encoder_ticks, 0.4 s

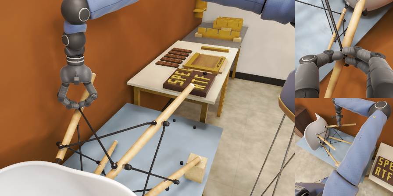R joints 103 35 -110 84 -72 10 131, 910 -241 396, 9 7 -99, 98 16 10, 0, tips 0 -12 158, 15 5 157, -15 14 162. Torso joints 756. Base. Camera 686 528 889, -5 -86 -51, -100 6 0
3216,2444,793,3003,1234,2160,3533,0,0,-12,158,15,5,157,-15,14,162,756,0,0,2048

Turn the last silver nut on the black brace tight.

3220,2444,785,3002,1240,2168,3508,7,0,-16,158,15,14,159,-15,16,161,756,0,0,2048
